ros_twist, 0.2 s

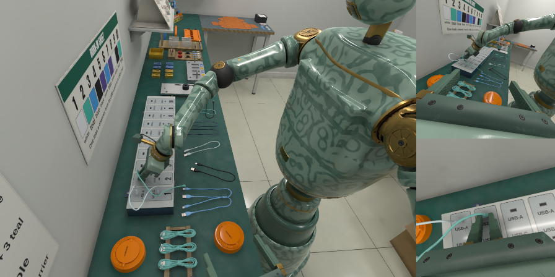R 634 -34 73, 53 -1 -85, -4 -100 -2, 14. L 408 312 227, 22 -95 -20, -97 -23 -1, 110. Base. Camera 532 495 717, -17 -73 -66, -99 15 9

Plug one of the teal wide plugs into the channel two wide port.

right_twist: {linear: {x: 0.000, y: 0.000, z: -0.025}, angular: {x: 0.00, y: 0.00, z: 0.00}}
right_gripper: {position: 0.000}
left_twist: {linear: {x: 0.000, y: 0.000, z: 0.000}, angular: {x: 0.00, y: 0.00, z: 0.00}}
left_gripper: {position: 0.110}
cmd_vel: {linear: {x: 0.000, y: 0.000}, angular: {z: 0.00}}
